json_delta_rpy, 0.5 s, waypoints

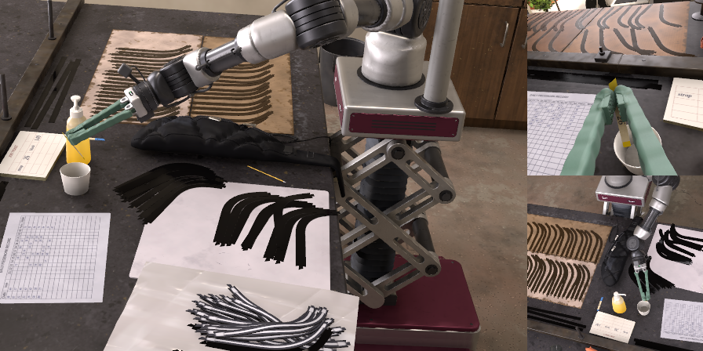R 748 335 142, 83 37 -42, 41 -91 0, 0. Camera 400 1936 1037, -3 -86 -52, -100 -1 7

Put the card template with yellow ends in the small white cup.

{"arm": {"position": {"x": 12.8, "y": -2.5, "z": -23.8}, "rotation": {"roll": -0.6, "pitch": 1.5, "yaw": 3.3}}}
